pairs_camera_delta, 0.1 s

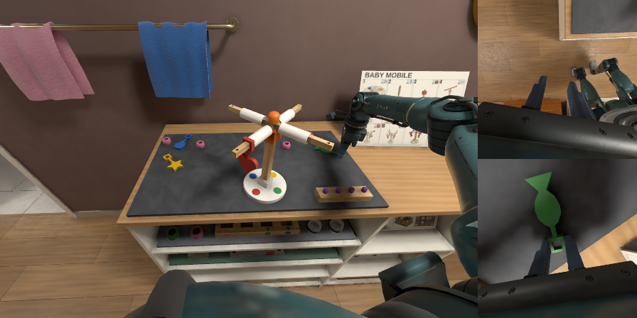R 401 -24 715, -1 75 66, 46 -58 67, 24. L -390 -2 245, 1 69 72, 98 15 -16, 36. Base. Head -17 41. Camera 1318, 0 -75 -66

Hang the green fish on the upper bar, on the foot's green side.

R: position x=-1 y=-4 z=-4 grip=-24 | base forward=+0 left=+0 turn_left=+0.0
